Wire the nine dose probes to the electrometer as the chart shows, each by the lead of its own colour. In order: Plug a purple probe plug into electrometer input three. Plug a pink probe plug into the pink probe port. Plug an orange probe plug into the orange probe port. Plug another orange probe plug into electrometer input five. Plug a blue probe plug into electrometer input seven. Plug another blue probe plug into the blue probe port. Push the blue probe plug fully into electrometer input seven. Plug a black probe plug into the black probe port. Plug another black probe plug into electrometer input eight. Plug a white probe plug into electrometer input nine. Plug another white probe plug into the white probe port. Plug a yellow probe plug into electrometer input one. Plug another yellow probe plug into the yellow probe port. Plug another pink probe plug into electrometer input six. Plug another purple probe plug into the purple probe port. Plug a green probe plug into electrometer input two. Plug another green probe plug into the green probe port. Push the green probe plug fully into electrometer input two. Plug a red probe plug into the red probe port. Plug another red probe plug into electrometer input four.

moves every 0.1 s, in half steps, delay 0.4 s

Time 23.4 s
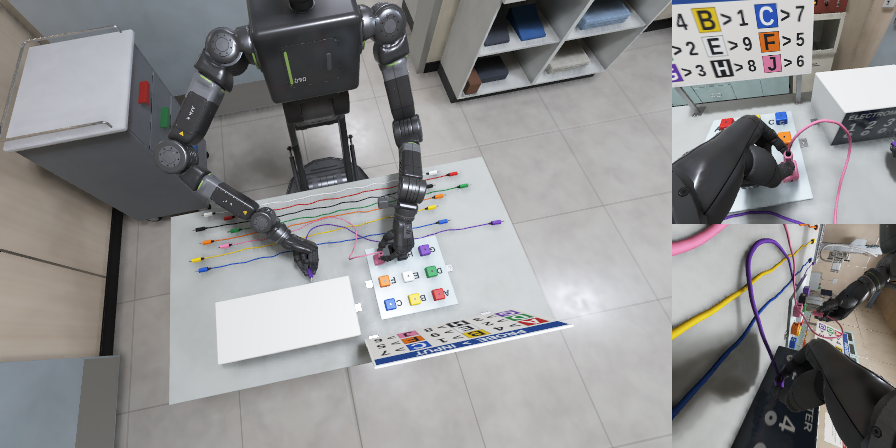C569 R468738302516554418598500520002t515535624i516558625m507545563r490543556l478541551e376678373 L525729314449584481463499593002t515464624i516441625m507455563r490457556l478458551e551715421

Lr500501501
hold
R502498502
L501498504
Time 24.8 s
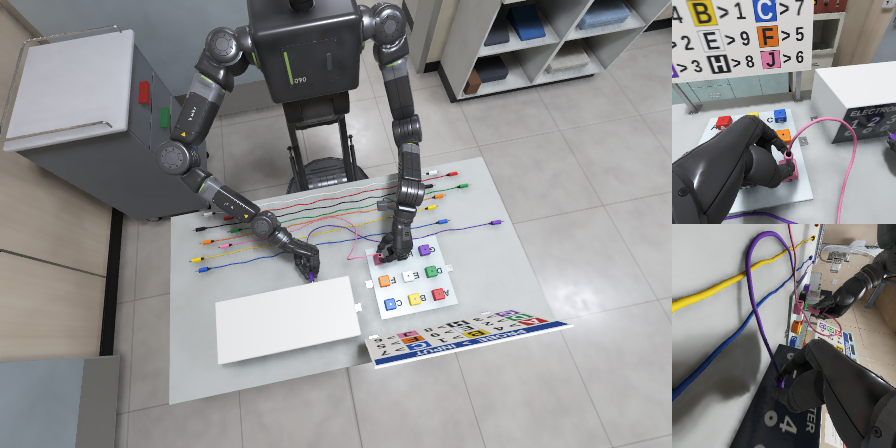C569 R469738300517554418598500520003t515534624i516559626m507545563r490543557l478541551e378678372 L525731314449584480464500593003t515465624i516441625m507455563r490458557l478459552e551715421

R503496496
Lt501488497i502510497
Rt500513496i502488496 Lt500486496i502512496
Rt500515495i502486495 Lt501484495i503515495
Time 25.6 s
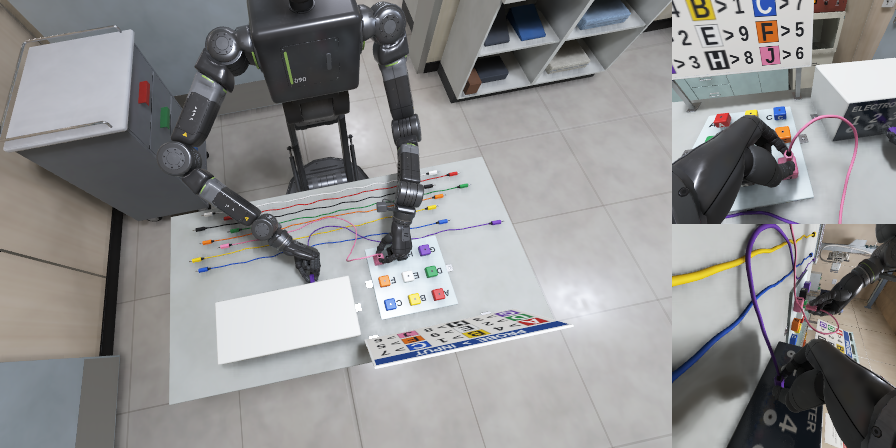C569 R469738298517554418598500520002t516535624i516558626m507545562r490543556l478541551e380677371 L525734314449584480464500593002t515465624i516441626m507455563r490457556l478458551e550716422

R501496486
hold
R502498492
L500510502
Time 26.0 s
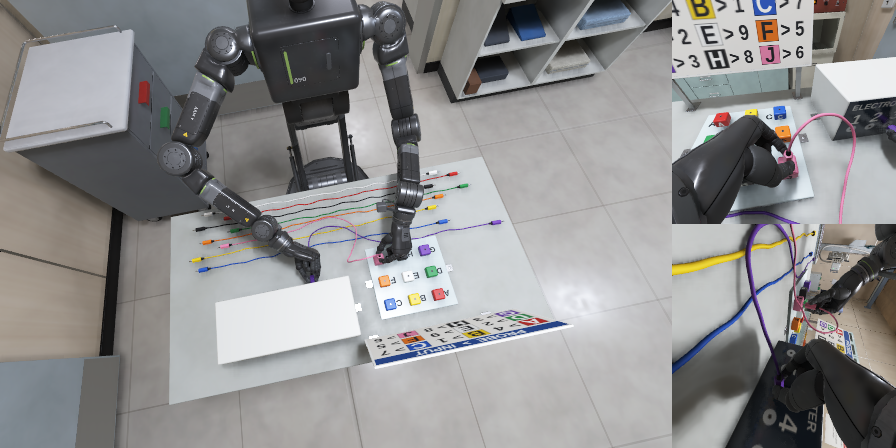C569 R470738296517554418598500520001t516535624i517558625m507545562r490543556l478541551e381677370 L525735315449584480464500593001t516464624i516441625m507455562r490457556l478458551e550716422

R502498490t501530486i502471485m500500501 L500512502t502471487i506529486m500500501
R503496486t503538480i504463478 L502516502502500500500t504462479i508536478
R502496480t503539479i505463477 L501524504i508537478
R503496474 L501530504t504461479
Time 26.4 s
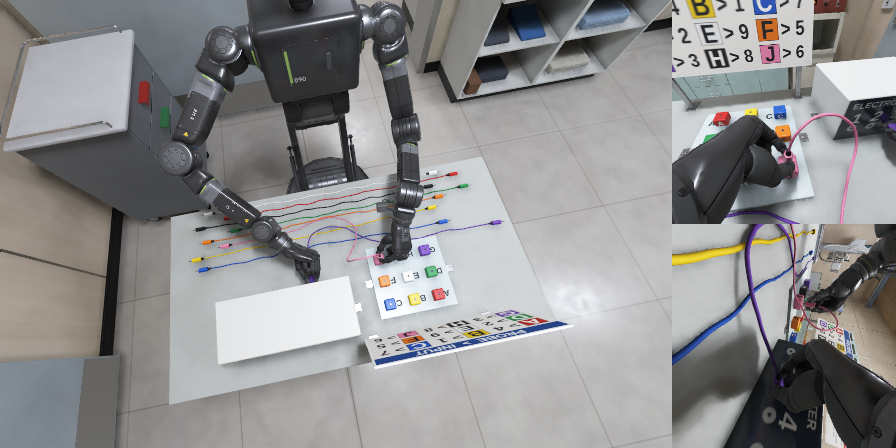C569 R470738296517555418598500520001t517535624i519558626m507545562r490543556l478541551e381676369 L525735315449584480463501593001t516464624i516441625m507455562r490457556l478458551e550716423

R502494470498500500500m500500499 L501536504i508537478m500500499
R503494468 L502540502
R503496468 L502536502
R502494470 L501540504
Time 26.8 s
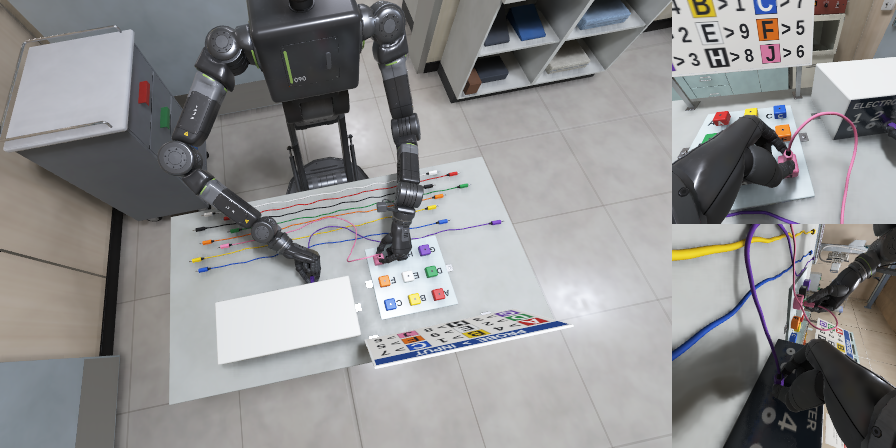C569 R470738295517555418598500520000t517536624i517558625m507545563r490543556l478541551e382676369 L525736315449583479463501593000t516463624i516442625m507455563r490457556l478458551e550716423

R501494467t501539479 L502542502
L502542502
R502496470
hold
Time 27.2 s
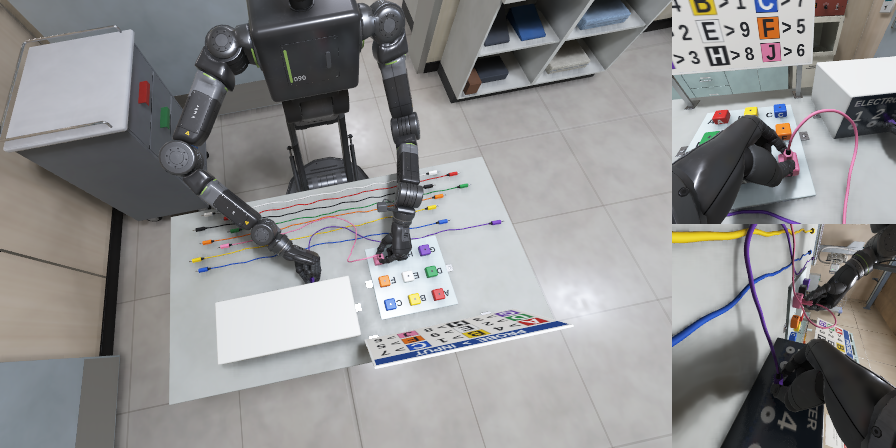C569 R470738294518555418598500521000t520535624i517557625m507545562r490543556l478541551e384675368 L525737315448583478463502593000t517463624i516441625m507455562r490457556l478458551e550717424

hold
R502502492t499523490i504478490 L498514500t502478490i504523490
R500504510t500502499i500498499 L496494497t500498499i500502499
R499504516t500499500i500501500 L496486497t500501500i500499500
R498502520t501499500i500502500 L500480502t501500500i500498500
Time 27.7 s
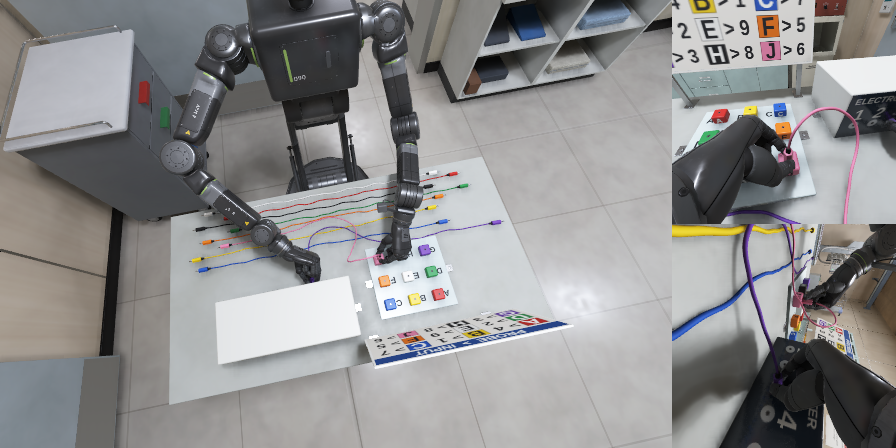C569 R470737294518555418598500521000t521535624i517556625m507545562r490543556l478541551e384674367 L525738315448583478464502593000t517463624i516441625m507455562r490457556l478458551e550717424

R497492526t501499500i500502500 L509474506t502499499i500497500
R494474529500502500500t501499500i500502500 L520470510t502500499i500497500
R488462538500508500500t498494499i499507500m500500502r500498502l500499502 L529464516502500492500t500506499i499494500m500500502r500501502l500501501
R482456545500518500500t496495500m500499507r500499504l501498505 L536462522506502483500t499507500m500501507r500502506l501502505
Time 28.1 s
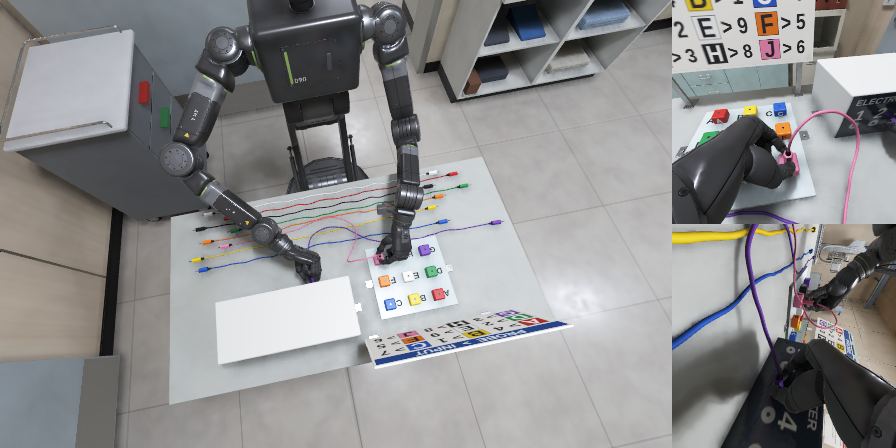C569 R470738294517554418598500520003t520533624i516557625m507545562r490543556l478541551e382676369 L525737314449584480464500593003t516466624i516441625m507455562r490457556l478458551e550716423

R467454552500528500500t495496500m500499505r500497505l500499504 L543458529508502473500t498505500m500501505r500501504l500502504
R449454557500534500500m500499507r500499506 L545458538511502468500m499501507r500503504l501502506
R436460554500536500500t498500500m500500505l500500502 L545462546511504466500m499500505r500502504
R429470548498538500500i500500501m500500505r500500504 L545468550512504464500t500500501m499500505l501501504
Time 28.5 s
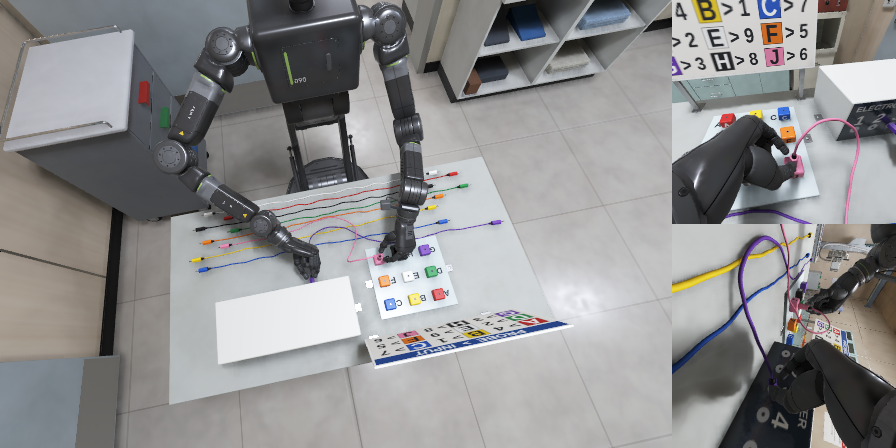C569 R469735299516554418598500519006t521532624i516560625m507545562r490543556l478541551e377676372 L527733315449584480463500593005t517467624i516438625m507455562r490457556l478458551e553715423

R428480542498538500500 L542478552512504464500m500500502
R427484538500538500500t499500500m499500502r500500502l500500502e468498534 L540482553512504464500m500500502r500500502
R427486534500538502500e472492527 L538486555511504466500m500500502r500499501
R426490531500538502500 L536488554511504466500r500499501
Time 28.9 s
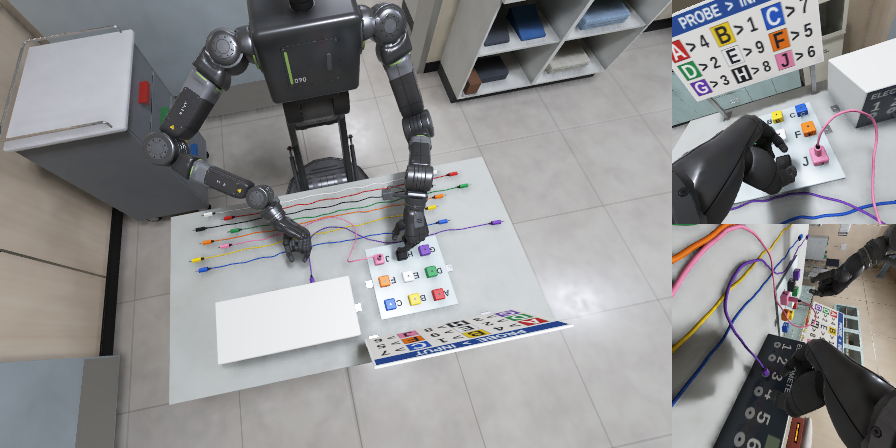C569 R458725312496555416600500495013t516527624i515566625m507543571r490540563l478540556e366679381 L539724324471595487465502594013t515473624i515433625m506457570r490460562l479461557e561712423

R426494529500538500500m500500501l501500501 L533494556511502466500
R425494527500538500500 L533496556512502464500r500500501
R425496527500538502500 L531498556512504464500
R425498525500538502500l500499501 L531498556511504466500
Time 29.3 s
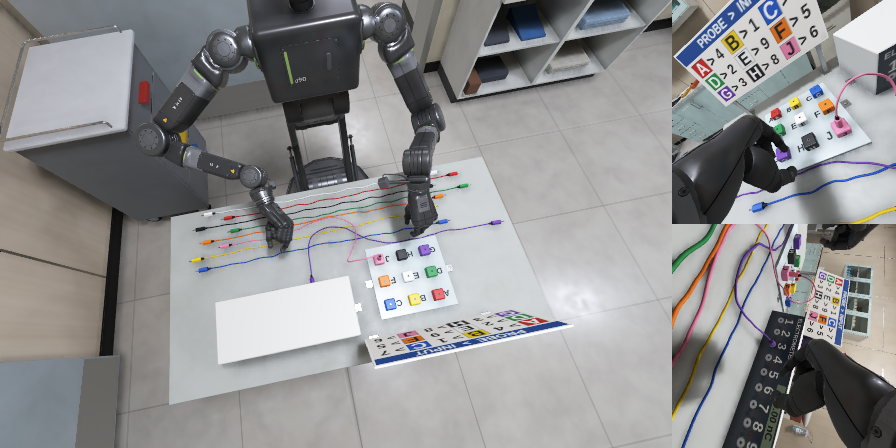C569 R443722319476554420596499471013t515527624i515566626m506543573r490540566l478540558e358679389 L547720334493600495468503595013t515473625i515433625m506457573r490461565l479461559e569708426

R426500523500538500500 L533502558511502466500
R424500523500538500500 L531504558511502466500
R422502522500538502500 L531506558514504464500
R420504522502538502500 L531508558512504464500
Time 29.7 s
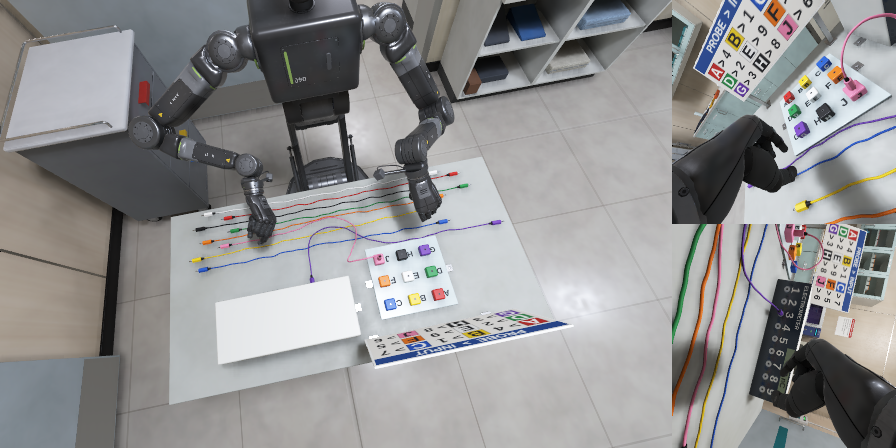C569 R424720327452554431582500443013t515527624i515566626m506543574r490540566l479540559e353678395 L556719347523597503471504596013t515473625i515433625m506457574r490460566l479461559e575706430

R420506520502538500500e485480513 L532512560512502464500e529482535
R418506520500538500500 L532516562511502466500
R418508520500536502500 L532518562511504466500
R416514521500536502500 L532522562511504466500
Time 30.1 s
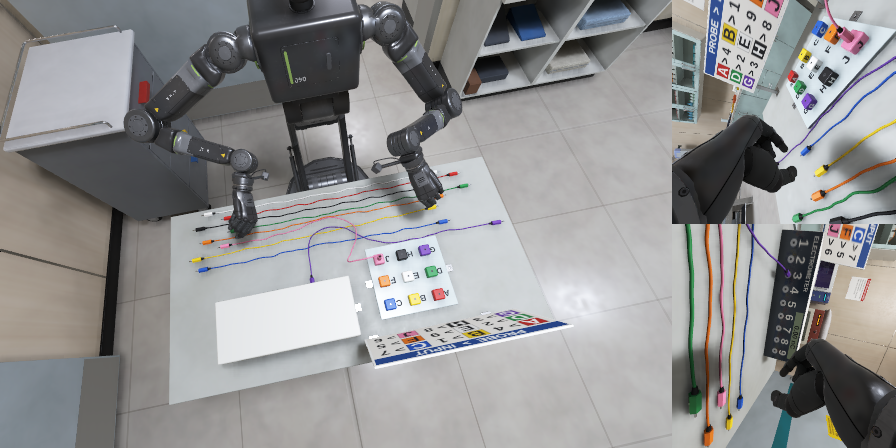C569 R409721332437554445565499424013t515527624i515566626m506543574r490540566l478539560e350676400 L563719358545589509474503597013t515473625i515433625m506457574r490460566l479461559e581703437

R425516517500532500500 L528524553510502470500
R438518512500526500500 L522524543509500477500
R460520508500518500500 L514524530505500485500
R476520505500510500500 L509522516502500490500
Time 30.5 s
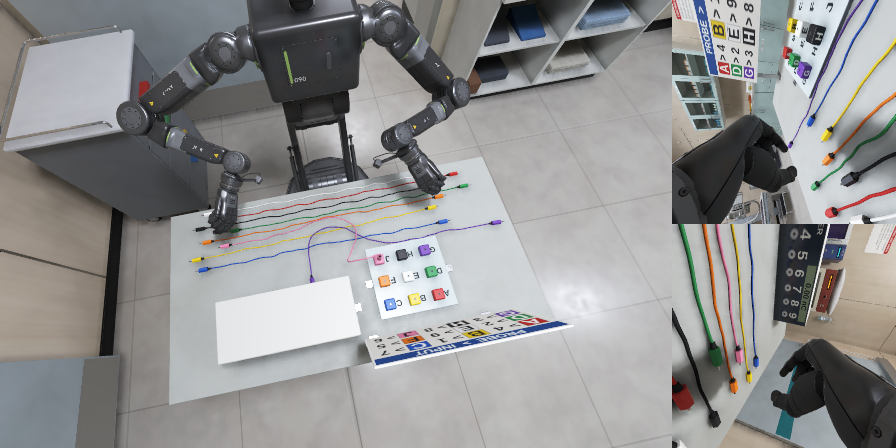C569 R388723337423554467539500408013t515527624i515566626m506543574r490540566l478539560e346671404 L572722373569571515478502597013t515473625i515433625m506457574r490460566l479461559e587700445

R491512502 L505514505
hold
hold
hold
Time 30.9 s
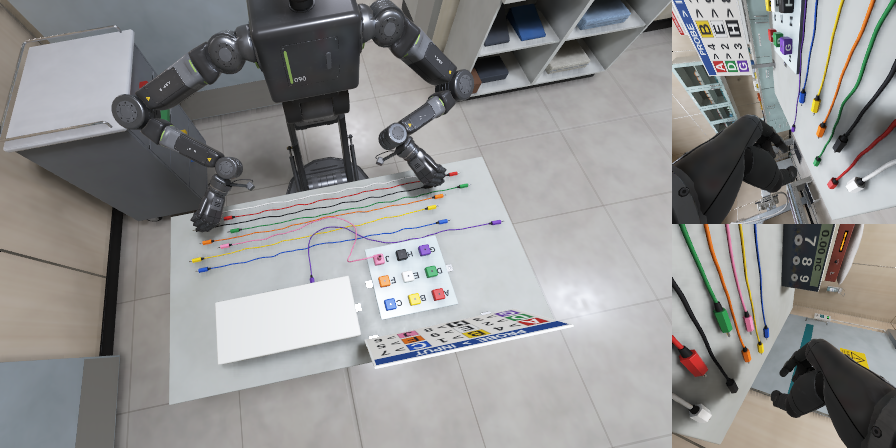C569 R374727341418554482521499402013t515527624i515566626m506543574r490540566l478539560e344669407 L577726383581556518479500598013t515473625i515433625m506457574r490460566l479461559e590698452

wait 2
R503498496 L501500496
hold
R502500498
hold
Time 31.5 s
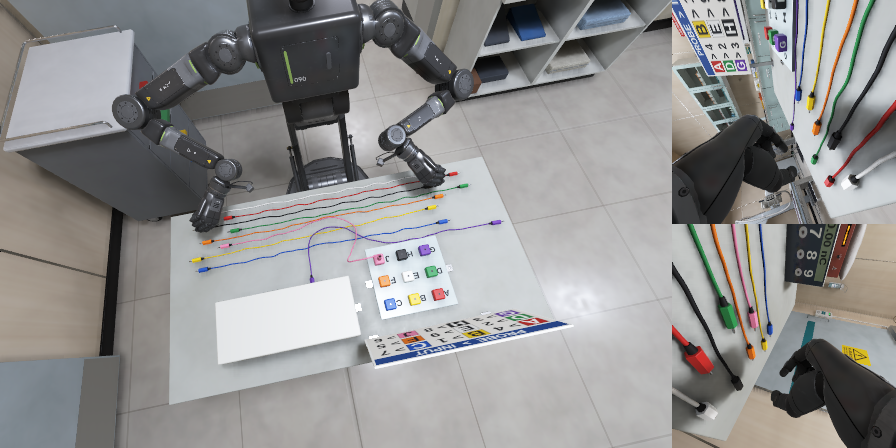C569 R373728342418554484519500402013t515527624i515566626m506543574r490540566l478539560e344669407 L578728384582555518479500598013t515473625i515433625m506457574r490460566l479461559e590698453

hold
B501500500
B509500500
B520500500
L502502492502500500500 B527500500
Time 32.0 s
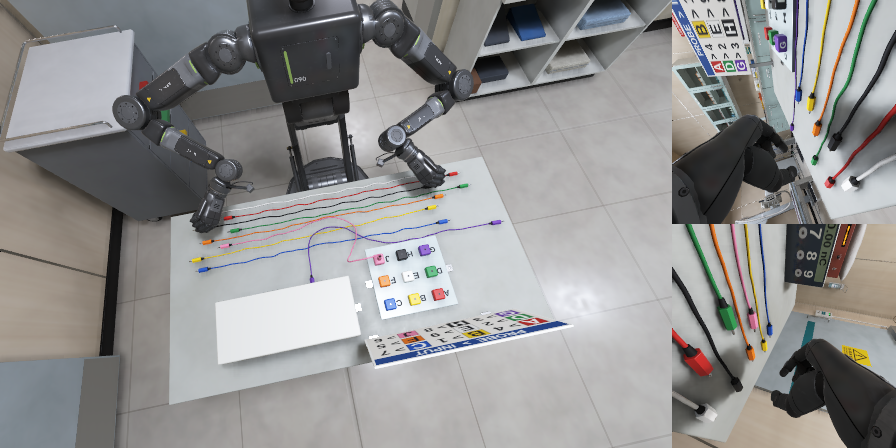C569 R373728341418554484519500402013t515527624i515566626m506543574r490540566l478539560e344670407 L577728383582555518479500598013t515473625i515433625m506457574r490460566l479461559e589698452

L502504488 B524500500
hold
hold
hold
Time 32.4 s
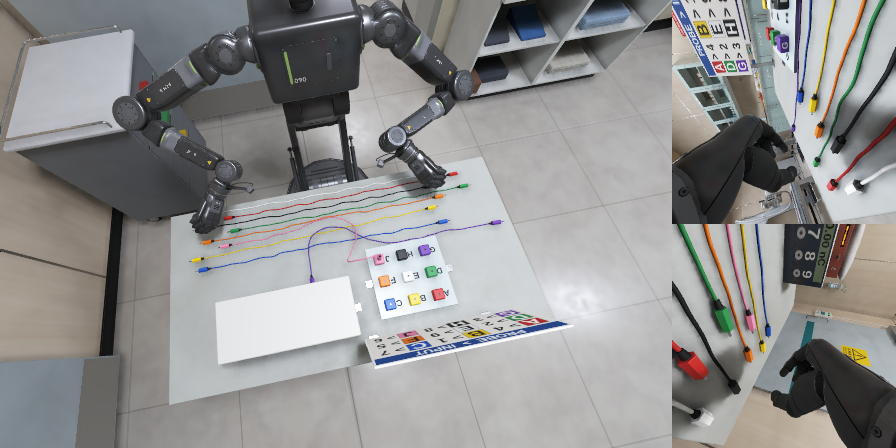C569 R374728339418554483519499402013t515527624i515566626m506543574r490540566l478539560e345670403 L578728381582555517479501598013t515473625i515433625m506457574r490460566l479461559e590698449

hold
hold
hold
hold
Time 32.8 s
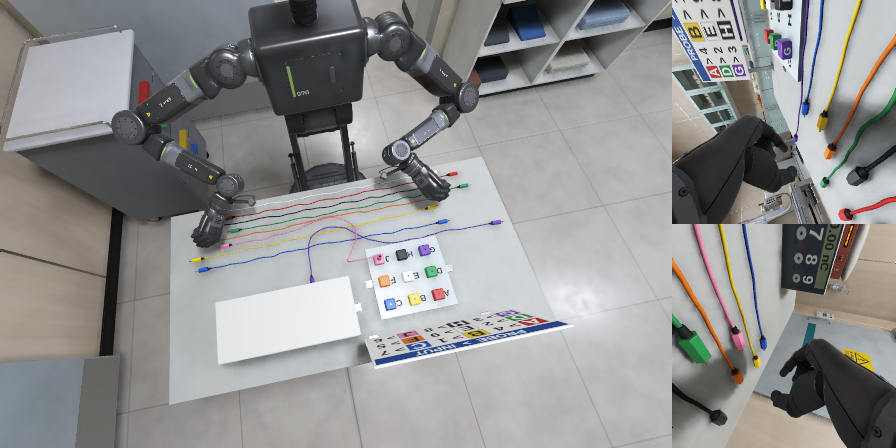C569 R376729329418554484519501402013t515527624i515566626m506543574r490540566l478539560e346670396 L580729371582555519479499598013t515473625i515433625m506457574r490460566l479461559e591699442

hold
hold
hold
R500500500 L500502500t500499500i500499500
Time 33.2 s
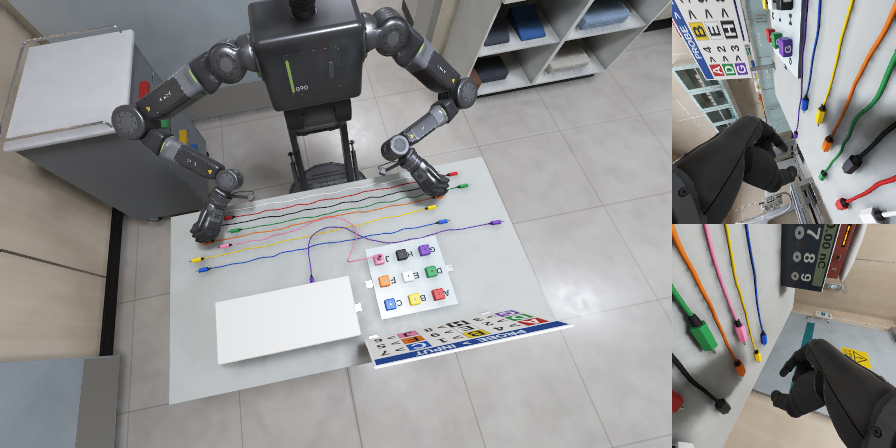C569 R375728332418554484519500402013t515527624i515566626m506543574r490540566l478539560e346670397 L579728374582555518479500598013t515473625i515433625m506457574r490460566l479461559e591699443

R500514500 L500514500t500498500i500501500
R502530500 L502532500t500494498i500505499m500500499r500500499l500500499
R502546500500498500500 L502548500500502500500t500498500i500501500m500499500r500499500l500499500
R500554500 L500556500t500498500i500501500r500499500
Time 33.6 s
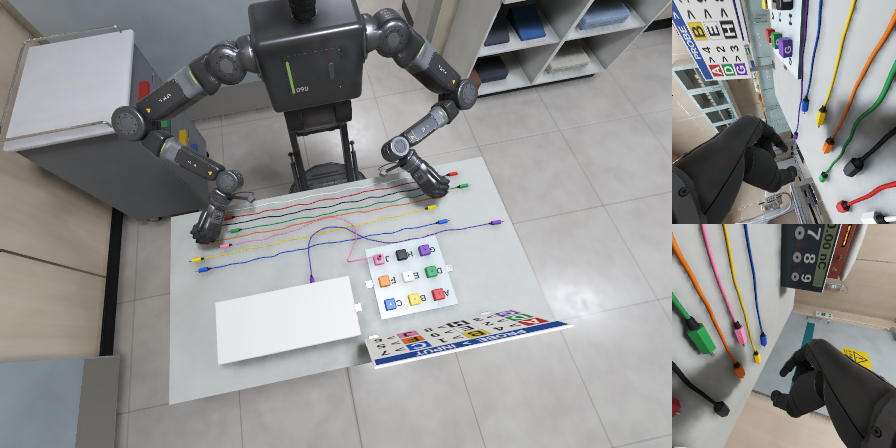C569 R375728331418554484519500402013t515527624i515566626m506543574r490540566l478539560e346670397 L579728373582555518479500598013t515473625i515433625m506457574r490460566l479461559e591699443

R500554500 L500554502500502500500t500494499i501505499m500500499r500500499l500500499
R500544500 L500546500t500500499i500501500m500500501r500501500l500501500
R500532500 L500532498t500495499i500505499m500500499r500500499l500500499
R500520498 L501520496t499505501i499498501m500500501r500500501l500500501
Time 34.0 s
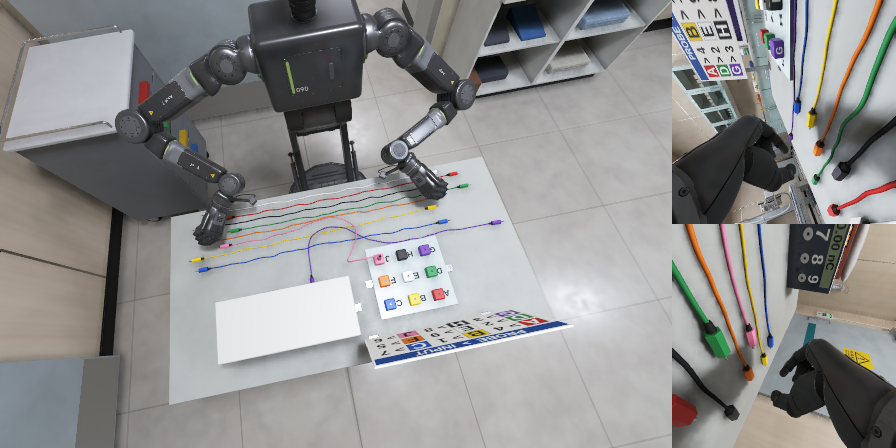C569 R375734332418554483520500402013t515527624i515566626m506543574r490540566l478539560e347673397 L580735374582555518479500598008t515469624i515436625m506457574r490460566l479461559e590700444

R502512498 L504512493t500504501
R500508500t500503500i500496500 L504508493t500501501i500499501
R500508500t500505500i500493500 L501510494t500496500i500504500
R500510500 L500512498
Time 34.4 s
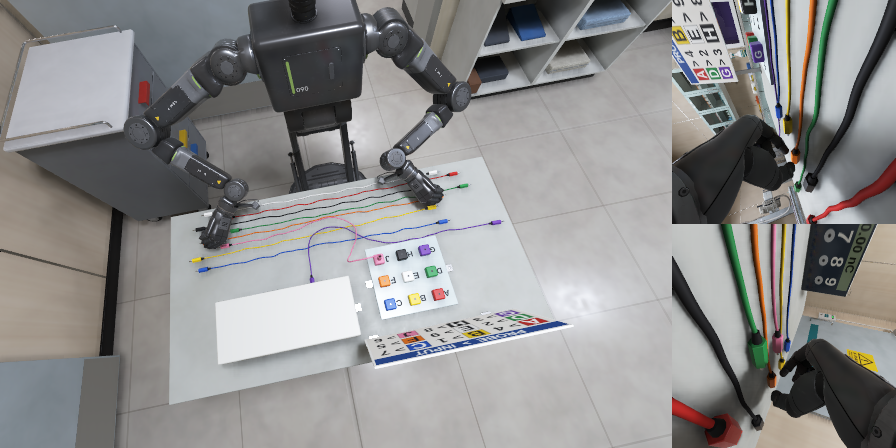C569 R375744332418554483520500402013t515527624i515566626m506543574r490540566l478539560e350678396 L579744374582554517480500598005t515467623i516437625m506456574r490460565l478461559e588703445

R502508500t500504500i501493499 L500510500t500495500i501505500
R502506500502498500500t500504500i501493499 Lt501498499i501503499
Rt500504500i501492499 Lt501493498i501508497m500500498r500500498l501500499
Rt501500500i501495499 L500510500t502488496i502513495m500500497r500500497l501500497
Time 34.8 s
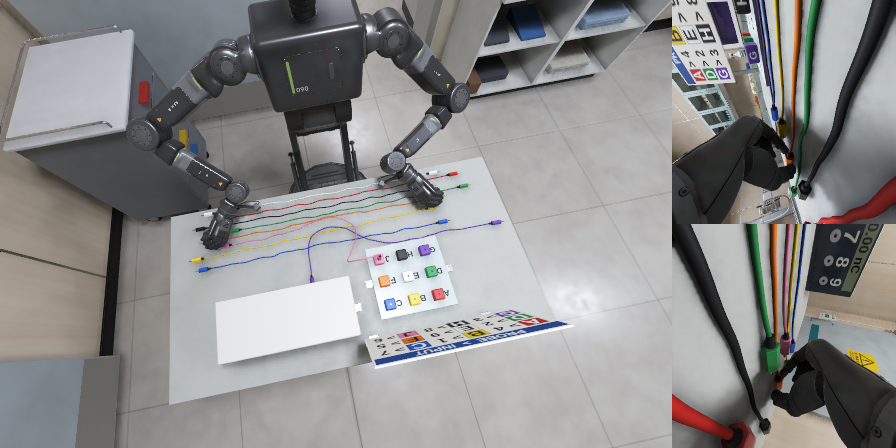C569 R375747332418554483520500402009t515529624i515563626m506543574r490540566l478539560e350679396 L580747372582555517480500598006t515468624i515437626m506457574r490460566l478461560e587704445

R502508500t501505498i501492497m500500499r500500499l500501499 Lt502487496i502514495
Rt501511496i502487495m500500497r500500497l501501498 Lm500500497r500500497
Rt502515495i503483494l501501497 Lm500500497r500500497l501500497
R502508502m500500497r500500497 Lm500500497
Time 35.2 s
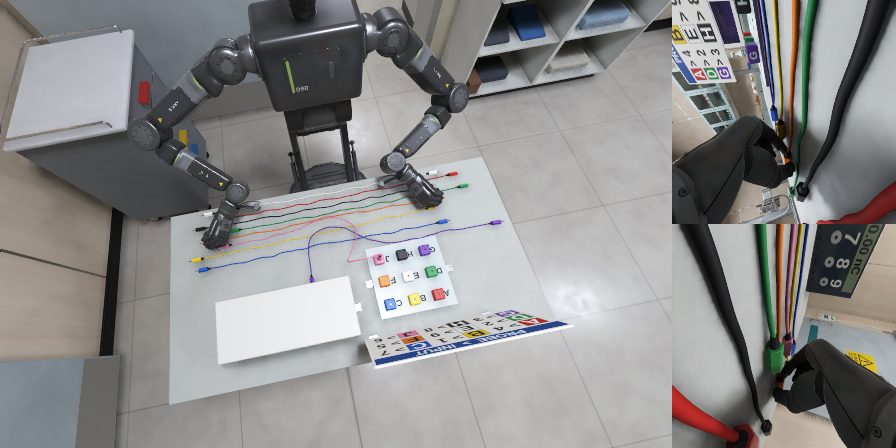C569 R375747331418554482521499402005t514532625i515560627m506543574r490540566l478539560e351680396 L580747372582555517480501598003t515466624i515439625m506456574r490460566l478461559e587704445

Rm500500497r500500497l501500498 Lm500500497r500500497
Rm500500497r500500497l500500498 Lm500500497r500500497l500500498
R502506502i503482493m500500497r500500497l500500498 L500508500t503486495i503514495m500500497l500500498
R504494503t501514496i503481493m500500497r500500497l500500498 L498496500i503515495m500500497r500499498l500499498
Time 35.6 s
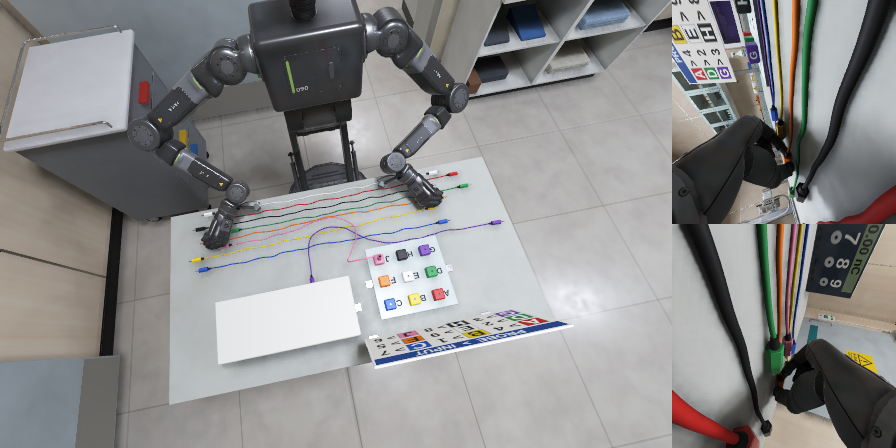C569 R375747331418554482521499402003t515534624i515560626m506544572r490540564l479540558e351680396 L580747372582555516480501598002t514465624i515440625m506456570r490460562l479461556e587704445

R510478502m500500497l500501498 L495480495t503485495m500500497
R519458498502492500500t501515495m500500497r500501497l500501498 L491458484498500508500r499499498l500499499e509488486
R527450498500482500500t501512496i502489496m500500497l500501498 L487442473494498517500t501488496i501513496m500499498r499499499l500499499
R541446498500472500500t500508498i501494498m500500497l500501498 L480436459492498527500t500493498i500508498r499499499
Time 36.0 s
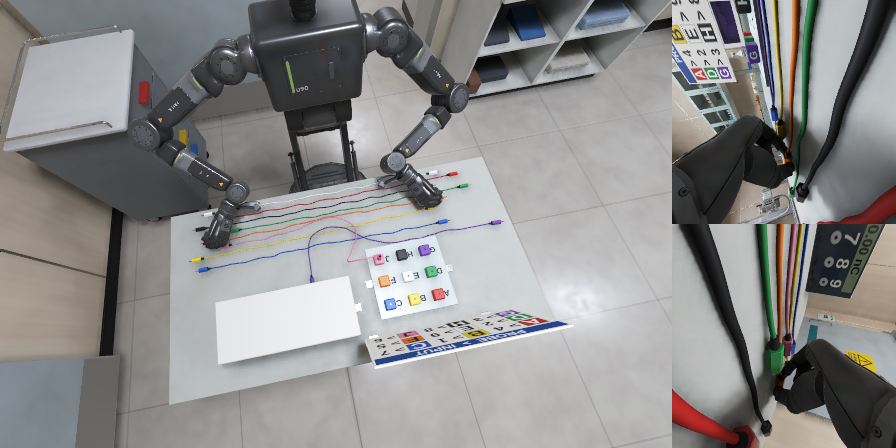C569 R375747331418554482521499402002t515534624i515560626m506544569r490540561l479540555e351680396 L580747372582555516480501598002t514465624i516440625m507456567r491460559l479461553e587704445

R554450497500466500500m500501498r500501499 L474438450491498533500t500495498i500506498r500498499l500499499
R560456494500464500500r499502500 L472442441491498535500l500499500
R561464490500462500500 L472450437490496537500m500500501r500499500
R564472489500462500500 L470458437488496536500
